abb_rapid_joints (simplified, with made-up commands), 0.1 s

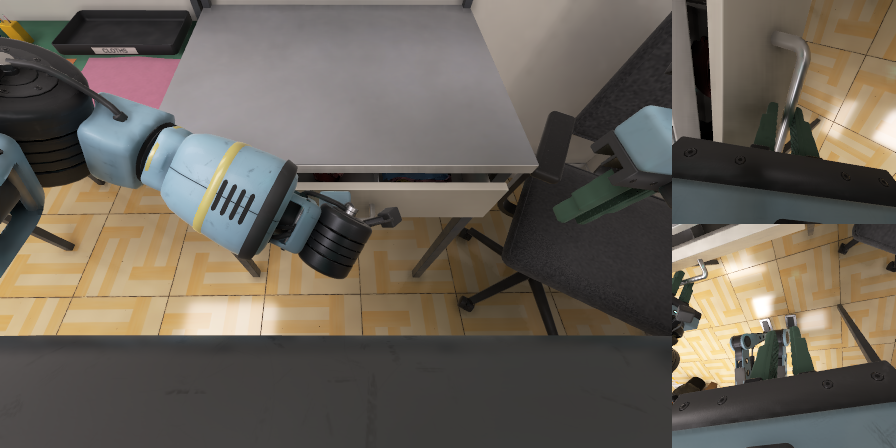R joints 139 74 -89 133 107 -89 61, 383 -279 232, 0 17 -99, 0 -99 -17, 16. L joints 123 9 -117 114 41 -81 28, 481 1 37, 59 0 -81, -81 0 -59, 16. Torso joints 268. Base. Head 0 62. Camera 220 0 507, 47 0 -88, 0 -100 0
T_ROB_R: MoveAbsJ [139.3,73.8,-89.4,133.2,106.9,-88.8,60.6], v10, fine, tool0;
T_ROB_R: g_MoveTo 15.7;
T_ROB_L: MoveAbsJ [123.0,8.6,-116.8,113.6,41.3,-81.3,28.4], v10, fine, tool0;
T_ROB_L: g_MoveTo 16.4;
Set_torso [267.5];
Set_base [0.0,0.0,0.0];
Set_head [0.0,62.0];

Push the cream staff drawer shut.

T_ROB_L: MoveAbsJ [123.0,8.5,-116.9,112.4,40.8,-80.9,27.8], v80, fine, tool0;
T_ROB_L: g_MoveTo 15.4;
Set_base [-0.1,0.0,0.0];
